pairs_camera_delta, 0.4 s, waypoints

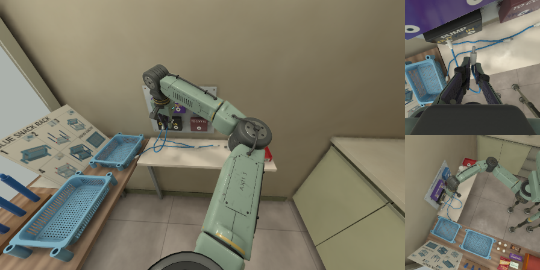R -167 -51 673, -5 58 81, 93 33 -18, 9. Base. Head -16 38. Camera 563, 0 -79 -61

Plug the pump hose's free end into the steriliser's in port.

position x=-44 y=-36 z=-11 rotation rx=-10.0 ry=-8.6 rz=-12.6 grip=-8 | base forward=+0 left=+0 turn_left=+0.0
